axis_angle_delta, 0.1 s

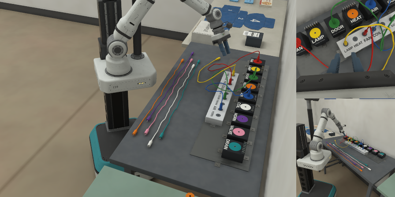R 237 600 161, 47 25 -85, 47 -88 0, 29. Base. Camera 1651 -252 994, -78 21 -59, 26 96 0

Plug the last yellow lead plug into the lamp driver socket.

position: -2.6 -0.2 2.6; rotation: -0.25 0.63 -0.74 12.2
base: 0.0 0.0 0.0
